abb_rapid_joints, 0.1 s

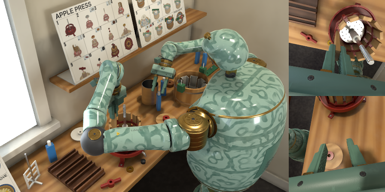R joints 90 46 -87 103 -82 75 -77, 442 -86 184, -17 63 -75, 96 27 1, 41. L joints 95 54 -71 116 -134 136 12, 418 248 253, 1 1 -100, 0 -100 -1, 9. Torso joints 349. Base. Camera -287 916 1057, 51 -63 -59, -77 -63 1
T_ROB_R: MoveAbsJ [90.4,45.8,-87.1,103.2,-82.3,74.8,-77.3], vmax, fine, tool0;
T_ROB_R: g_MoveTo 40.5;
T_ROB_L: MoveAbsJ [95.5,53.9,-70.9,116.1,-134.3,136.3,11.6], vmax, fine, tool0;
T_ROB_L: g_MoveTo 8.9;
Set_torso [349.1];
Set_base [0.0,0.0,0.0];

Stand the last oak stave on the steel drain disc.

T_ROB_R: MoveAbsJ [90.4,45.8,-87.1,103.3,-82.3,74.8,-77.3], vmax, fine, tool0;
T_ROB_L: MoveAbsJ [93.8,54.3,-70.8,116.7,-134.7,135.0,12.5], vmax, fine, tool0;
T_ROB_L: g_MoveTo 0.0;
Set_base [0.0,0.1,0.0];
